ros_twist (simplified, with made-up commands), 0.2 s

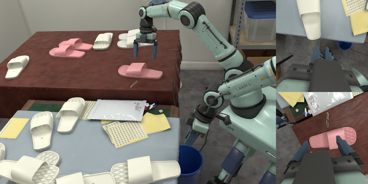R 90 -654 187, 25 16 -95, 55 -84 0, 94. L 301 -100 129, 23 -26 -94, -74 -67 0, 18. Camera 822 404 869, -43 -69 -58, -81 58 -8

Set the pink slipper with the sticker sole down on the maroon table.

finished: true
